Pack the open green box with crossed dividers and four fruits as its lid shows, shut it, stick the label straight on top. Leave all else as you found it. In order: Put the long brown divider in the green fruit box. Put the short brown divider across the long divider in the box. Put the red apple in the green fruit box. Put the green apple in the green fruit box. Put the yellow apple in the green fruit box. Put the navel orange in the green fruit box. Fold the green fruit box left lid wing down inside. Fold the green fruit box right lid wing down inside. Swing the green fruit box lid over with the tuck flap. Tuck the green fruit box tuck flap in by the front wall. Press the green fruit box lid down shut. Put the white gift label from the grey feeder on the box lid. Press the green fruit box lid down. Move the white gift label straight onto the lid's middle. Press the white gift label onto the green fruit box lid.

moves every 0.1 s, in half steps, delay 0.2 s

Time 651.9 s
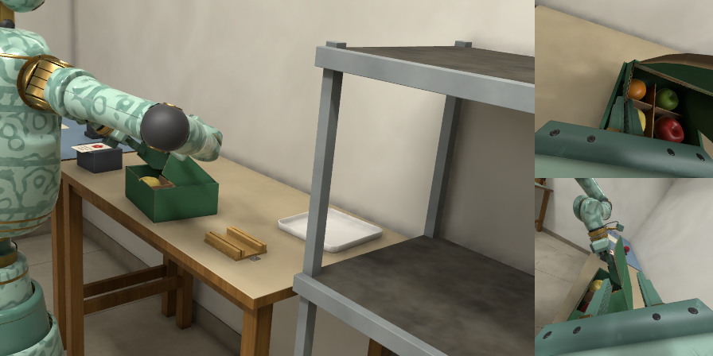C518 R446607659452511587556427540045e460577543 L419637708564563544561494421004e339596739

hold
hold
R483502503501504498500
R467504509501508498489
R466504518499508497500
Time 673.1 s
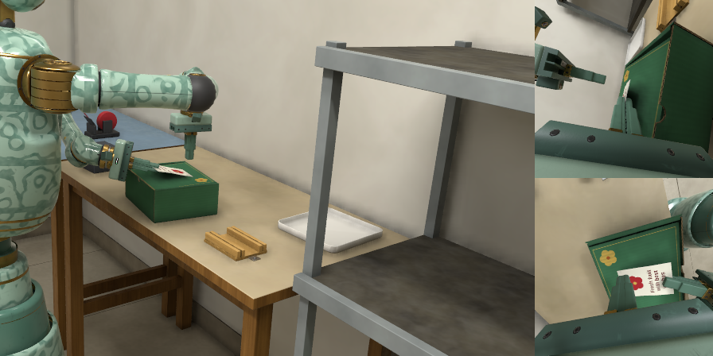C518 R455634693500600499413500451000e466573619 L433644689598519510482598489000e336608735

R491544516
R495540507
R499534502
R498520499
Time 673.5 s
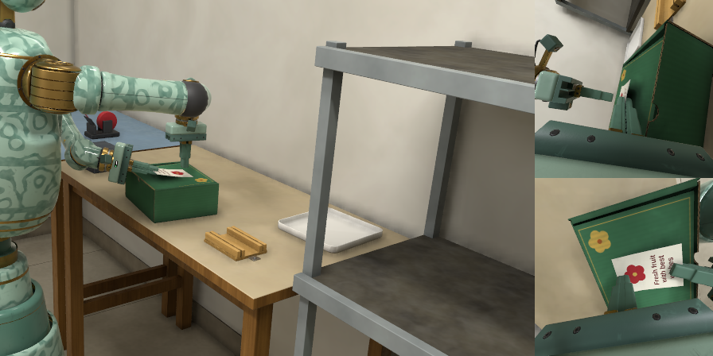C518 R451644699500600500413500451000e461579628 L433646689598519510482598489000e336608734

hold
hold
hold
R501500498
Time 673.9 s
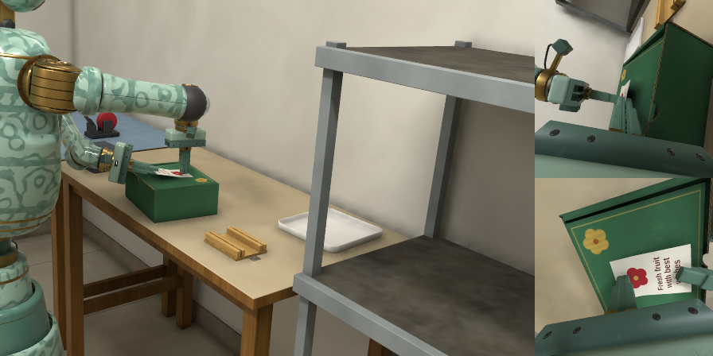C518 R451647699500600500413500451000e460581628 L433646689598519510482598489000e336608734

R501502498
R498504499
R498504499
R498504499
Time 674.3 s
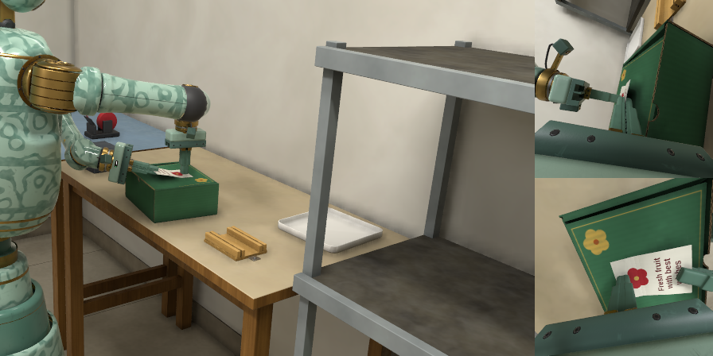C518 R451648699500600500413500451000e460582628 L433646689598519510482598489000e336608734

hold
R498504499
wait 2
L498494499498500499510
L497488498498500499509
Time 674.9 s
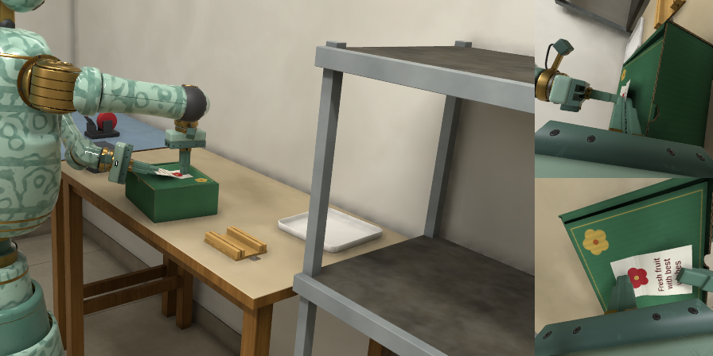C518 R451648699500600500413500451000e460582628 L433646689598519510482598490000e337608734

L487490491
L474492485500500500503
L461490493
L455484508500502500509
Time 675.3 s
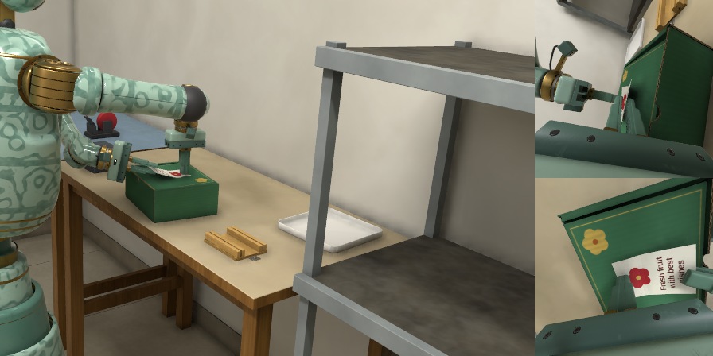C518 R451648699500600500413500451000e460582628 L432644688598519510482598489009e336608734

R502496501 L448470537e449464535
R497490498 L445458562500500500507e433444544
R477490487 L445454572e423438541
R461498475 L447456570501500498503e421440533
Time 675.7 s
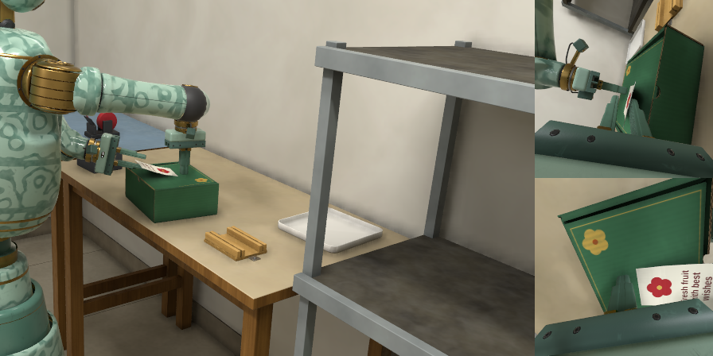C518 R451647699500600500413500451000e460582628 L421639693598519510482598489027e328605739

R472508481 L460466555
R490514493 L475478536500500500500
L489488519
L497496505
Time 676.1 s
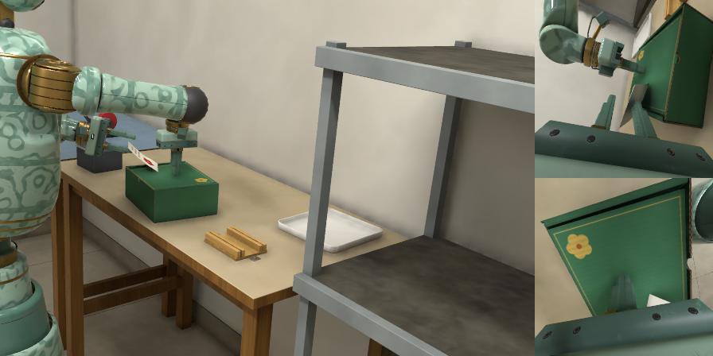C518 R446648696500600500413500451000e462582626 L412631706598519510483598489030e312593746

R500496500
R497490498
R477490487
R461498475
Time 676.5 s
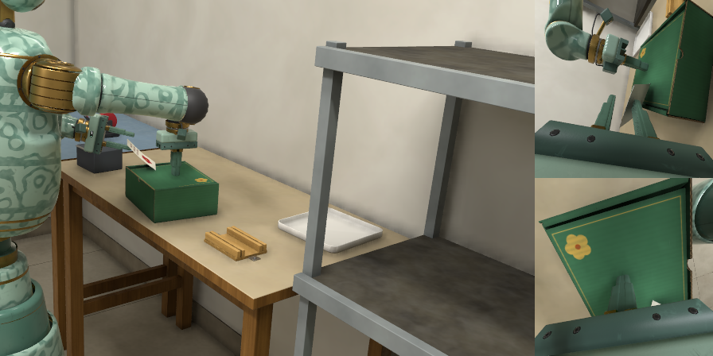C518 R445648696500600500413500451000e462582626 L411630708598519510482598489030e309591747

R472508481
R490514493
hold
hold
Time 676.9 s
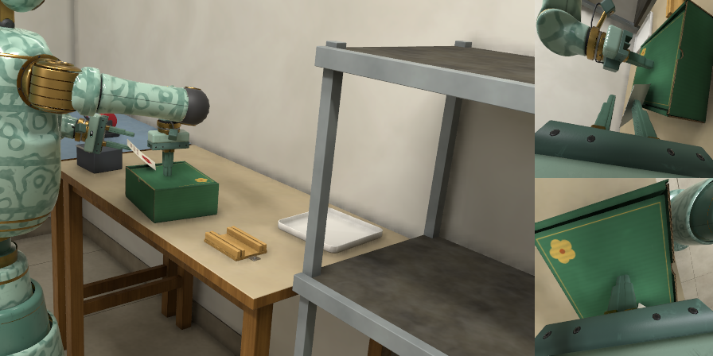C518 R440648692500600500413500451000e463582624 L411630707598519510483598489030e309591747

R500496500
R497490498
R477490487
R461498475
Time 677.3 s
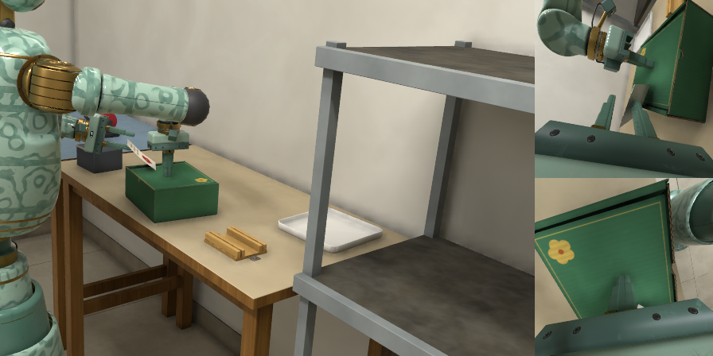C518 R440648692500600500413500451000e463583624 L411630708598519510482598489030e309591747

R472508481
R490514493
hold
R500504500
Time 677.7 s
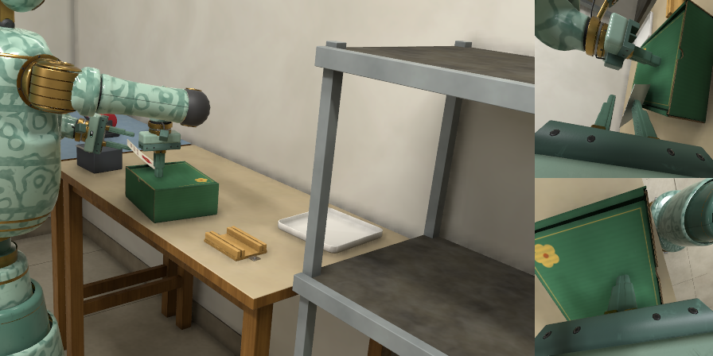C518 R434649689500600500413500451000e463583623 L411630707598519510483598489030e309591747

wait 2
R500486500
R501466498500500500510
R506444492500500500508
R512434479500500500520
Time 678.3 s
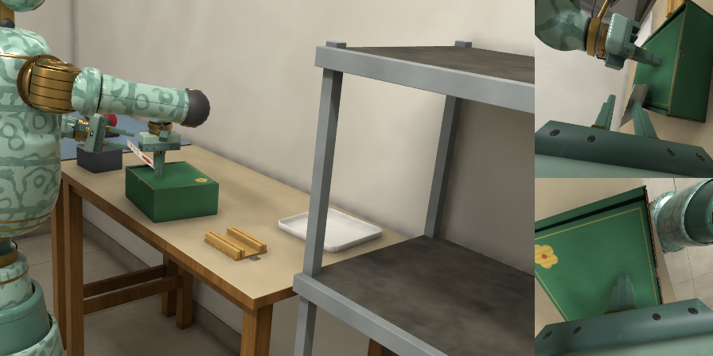C518 R434648689500600500413500451000e463583623 L411630708598519510482598489030e309591747

R527438458
R540450438500500500540
R545460429500500500521
R543466430499500502514
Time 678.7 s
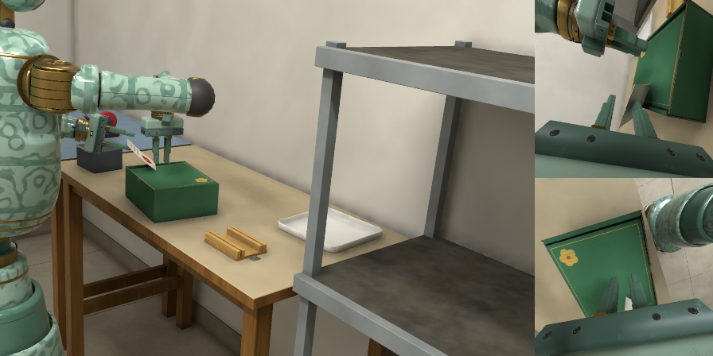C518 R437635684500600500413501451030e467575618 L411630708598519510483598489030e309591747

R532476447
R519484465
R510492482498500499500
hold
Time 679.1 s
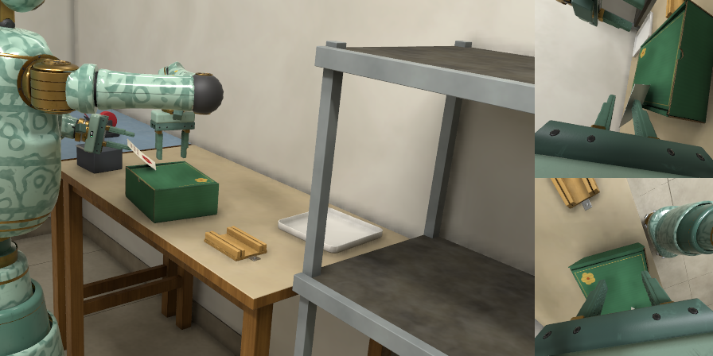C518 R446628670500600501413500451060e472570602 L411630707598519510482598489030e309591747

hold
hold
L499506497
L499514497500500500488
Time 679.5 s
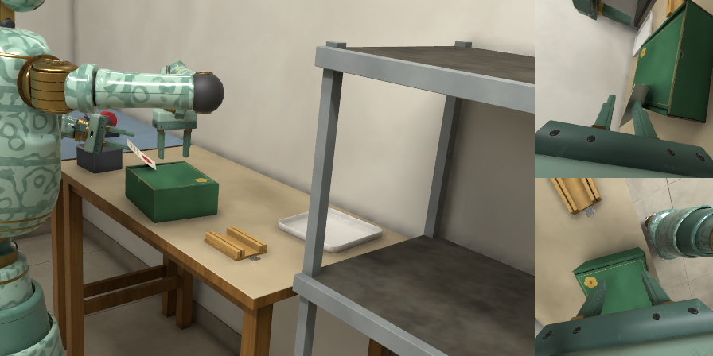C518 R447627668500600500413500451060e472569600 L411630708598519510482598489030e309591747

L499518497
L498518499
L500510500
hold
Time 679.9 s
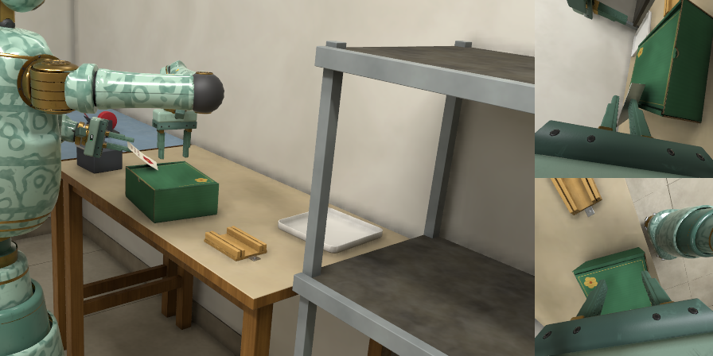C518 R447627668500600500413500451060e472569600 L411633707598519510483598489018e309593747

hold
L498500499500500500482
hold
hold
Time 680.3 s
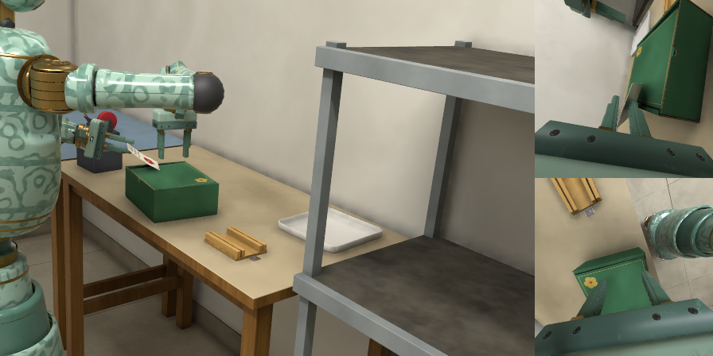C518 R447627668500600500413500451060e472569600 L411634707598519510482598489018e309594746

hold
hold
hold
R511500512500500500488 L515498489502496501500
